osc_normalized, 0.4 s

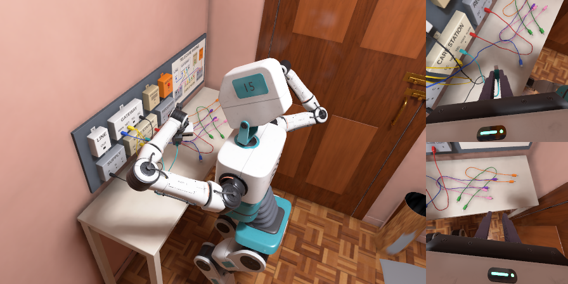R 202 -529 230, 48 -12 -87, -26 -97 -1, 31. L 400 -9 201, 27 -38 -88, -82 -58 0, 14. Base. Camera -147 877 1117, 29 -70 -66, -90 -43 6

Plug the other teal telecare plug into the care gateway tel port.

[0.000, 0.000, 0.000, 0.000, 0.000, 0.000, 0.52, 0.145, 0.081, 0.201, -0.003, 0.001, 0.469, 1.00, 0.000, 0.000, 0.000]
